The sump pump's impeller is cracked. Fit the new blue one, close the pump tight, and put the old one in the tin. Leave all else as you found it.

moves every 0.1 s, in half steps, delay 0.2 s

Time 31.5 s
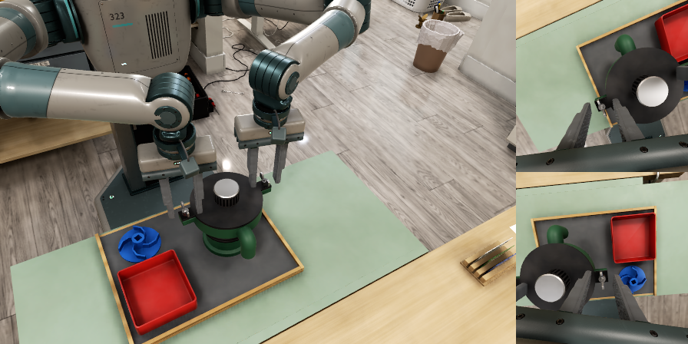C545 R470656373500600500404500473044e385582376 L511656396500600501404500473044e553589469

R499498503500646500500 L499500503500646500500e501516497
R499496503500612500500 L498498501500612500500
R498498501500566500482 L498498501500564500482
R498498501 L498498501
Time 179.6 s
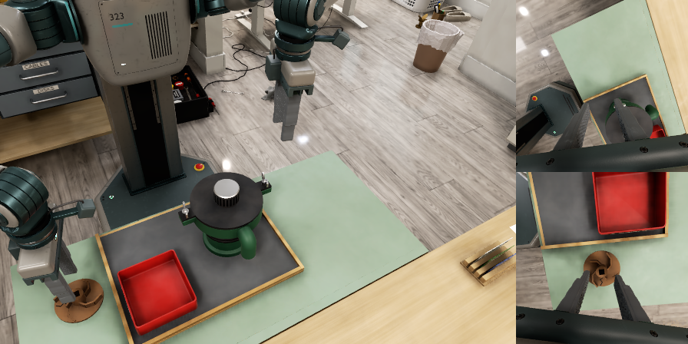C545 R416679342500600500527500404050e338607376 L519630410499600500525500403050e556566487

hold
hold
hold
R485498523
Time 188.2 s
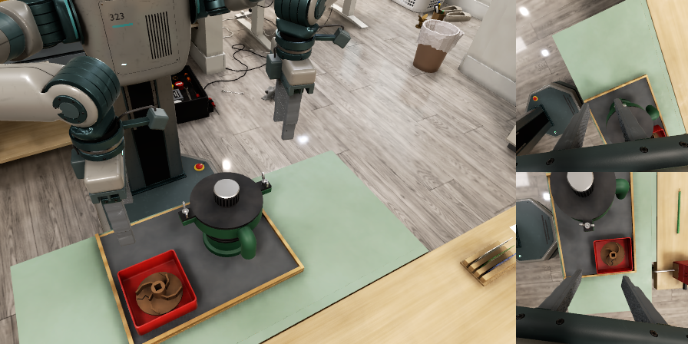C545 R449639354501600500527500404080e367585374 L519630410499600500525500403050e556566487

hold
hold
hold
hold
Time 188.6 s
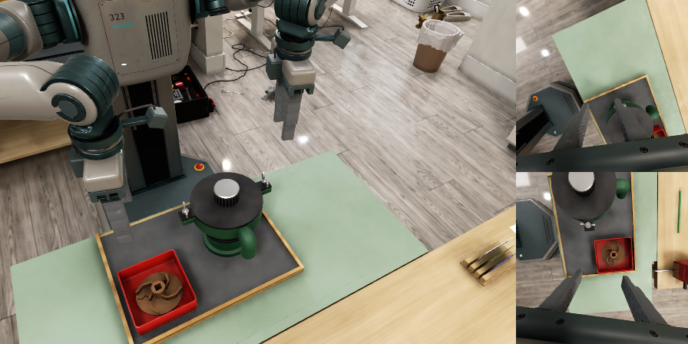C545 R448639354500600500527500404080e367585374 L519630410499600500525500403050e556566487

hold
hold
hold
hold
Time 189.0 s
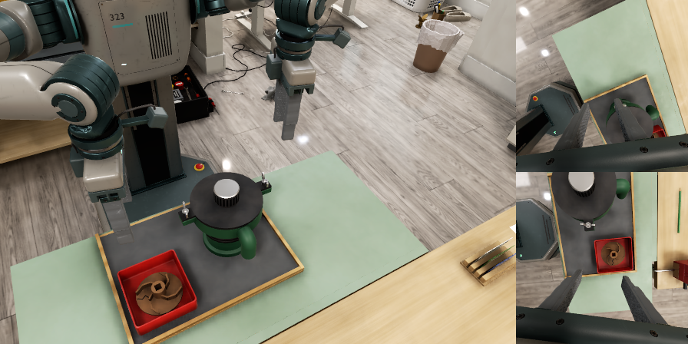C545 R448639354500600501527500404080e367585374 L519630410499600500525500403050e556566487

done
